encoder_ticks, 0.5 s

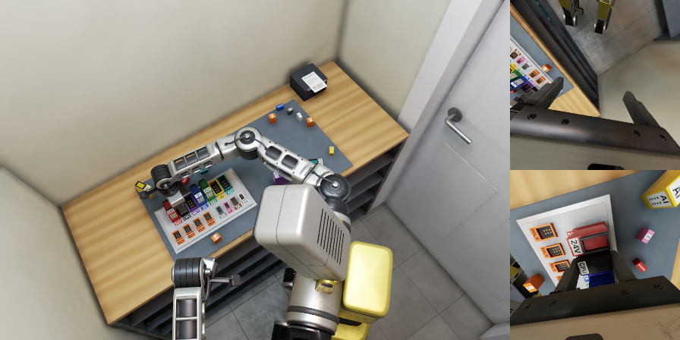R joints 91 26 -97 63 -87 85 -9, 569 -182 80, 1 0 -100, 72 -70 1, 55. L joints 135 39 -96 112 -49 98 -106, 318 126 327, 0 0 -100, 0 100 0, 110. Torso joints 418. Base. Camera 97 259 1301, 17 -45 -88, -97 -24 -6
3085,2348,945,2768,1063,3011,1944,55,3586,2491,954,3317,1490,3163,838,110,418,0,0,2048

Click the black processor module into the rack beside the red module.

3086,2347,946,2766,1063,3013,1943,65,3586,2491,954,3317,1490,3163,838,110,418,0,0,2048
